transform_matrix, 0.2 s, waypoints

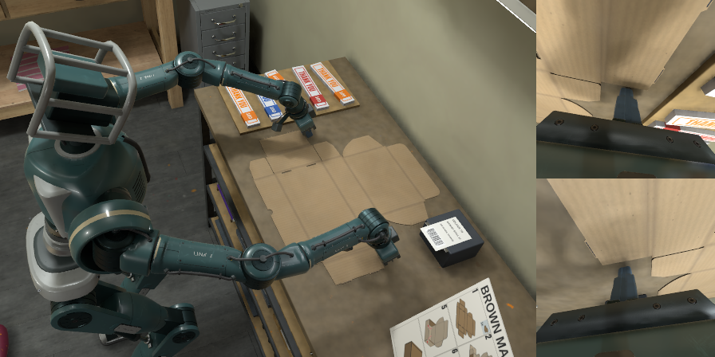R 715 -330 835, 42 1 -91, -1 100 0, 0. L 703 162 835, 40 2 -92, -2 100 1, 0. Base. Camera 89 -892 2039, 27 58 -77, 93 -36 5
right matrix: -0.906 -0.012 0.424 0.715 -0.009 1.000 0.009 -0.330 -0.424 0.004 -0.906 0.835; gripper: 0.000
left matrix: -0.916 -0.023 0.400 0.703 -0.016 1.000 0.021 0.162 -0.401 0.013 -0.916 0.835; gripper: 0.000
base: 0.000 0.000 0.000

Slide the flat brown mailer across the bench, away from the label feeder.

right matrix: -0.908 -0.007 0.418 0.668 -0.002 1.000 0.012 -0.330 -0.418 0.010 -0.908 0.833
left matrix: -0.919 -0.009 0.394 0.663 -0.005 1.000 0.013 0.160 -0.394 0.010 -0.919 0.833
base: 0.000 -0.001 0.000
